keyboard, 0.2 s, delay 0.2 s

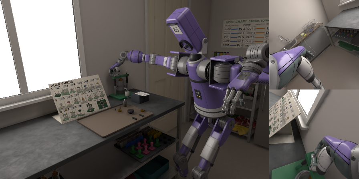R -202 403 1768, 0 100 0, -100 0 5, 6, tips 17 31 107, 18 60 108, 7 44 68, -10 42 59. L 370 289 686, 0 100 0, 84 0 55, 96, tips 15 12 123, 21 -106 124, 4 -106 125, -13 -107 122. Base. Camera 611, -1 29 96, 100 3 0

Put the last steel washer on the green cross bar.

R> x4 index -1 1 0
